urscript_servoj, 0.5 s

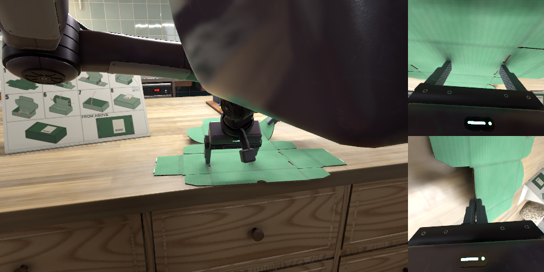R joints 71 56 -86 69 -47 25 116, 614 -281 55, 30 58 -76, 4 78 62, 2. L joints 64 13 -94 98 -61 -59 145, 464 -69 18, 58 -14 -80, 24 97 0, 99. Torso joints 813. Base. Camera -106 181 268, 91 -29 -30, -31 -95 -2
servoj([1.2404, 0.9737, -1.5035, 1.2106, -0.8287, 0.4399, 2.0248]) # right
rq_move(251) # right
servoj([1.1250, 0.2315, -1.6347, 1.7151, -1.0733, -1.0293, 2.5276]) # left
rq_move(25) # left
set_torso([0.813])
set_base([0.000, 0.000, 0.0000])

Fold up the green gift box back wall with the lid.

servoj([0.9515, 1.1657, -1.3518, 1.3520, -0.3611, 0.7247, 1.8429]) # right
rq_move(255) # right
servoj([1.1191, 0.2258, -1.6572, 1.6848, -1.0343, -1.0067, 2.5048]) # left
rq_move(26) # left
set_torso([0.812])
